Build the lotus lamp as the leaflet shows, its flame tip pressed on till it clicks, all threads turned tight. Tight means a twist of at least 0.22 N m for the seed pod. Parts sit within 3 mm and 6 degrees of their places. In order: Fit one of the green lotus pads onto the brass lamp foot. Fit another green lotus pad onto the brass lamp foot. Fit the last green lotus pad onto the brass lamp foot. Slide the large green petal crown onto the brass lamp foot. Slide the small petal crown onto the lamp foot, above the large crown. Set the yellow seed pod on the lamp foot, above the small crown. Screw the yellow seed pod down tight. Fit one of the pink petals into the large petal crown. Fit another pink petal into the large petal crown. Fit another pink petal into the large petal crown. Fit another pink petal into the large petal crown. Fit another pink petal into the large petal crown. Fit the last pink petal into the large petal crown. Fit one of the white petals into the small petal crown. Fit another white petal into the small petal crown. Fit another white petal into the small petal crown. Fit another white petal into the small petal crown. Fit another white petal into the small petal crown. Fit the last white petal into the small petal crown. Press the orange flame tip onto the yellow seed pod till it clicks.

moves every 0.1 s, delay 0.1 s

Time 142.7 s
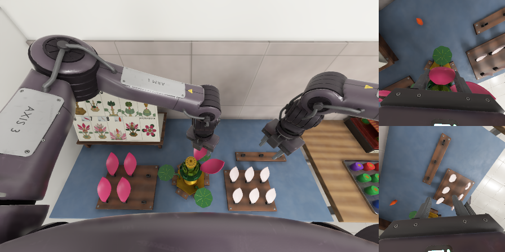C554 R574631315500600500552500415052e623535266 L511645321502600503584500446058e444542310 E500554

hold
L499500498
hold
L499500498500500500513
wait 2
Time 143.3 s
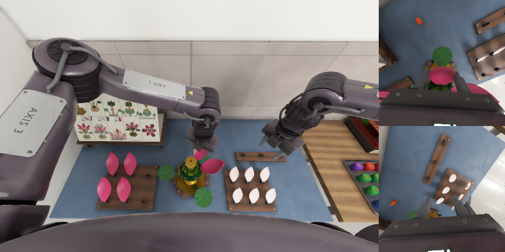C554 R574631315500600500552500415052e623535266 L512645321502600503584500446058e445543310 E500554

hold
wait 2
L499498499
L499490499
L497480499e499486498
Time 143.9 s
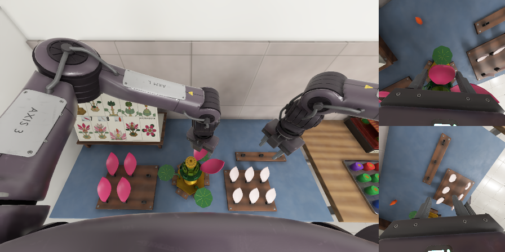C554 R574631315500600500552500415052e623535266 L511645321502600503584500446071e444542310 E500554

L492468496500498500500
L484461492500496500500
L469464487499492500500
L455473482499488500500
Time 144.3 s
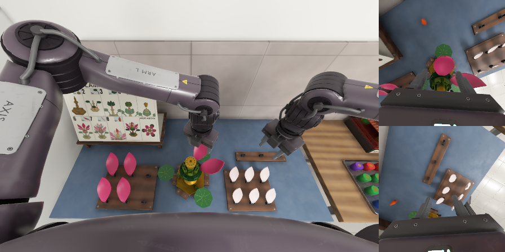C554 R574631314500600500552500415052e622535266 L508633320502600503586500449071e439535308 E500554

L447484480499486500500e451492488
L445495479499485501500e451498486
L447509479498485501500e453507485
L449519479498486500500e455512482
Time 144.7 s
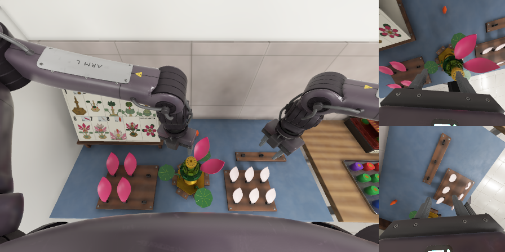C554 R574631315500600500552500415052e623536266 L485626311501600502595500470071e413533301 E500554

L450524480499487500500e456515479
L450526480499487501500e457517476
L450526480499488501500e459518472
L451526480499489500500e460518466
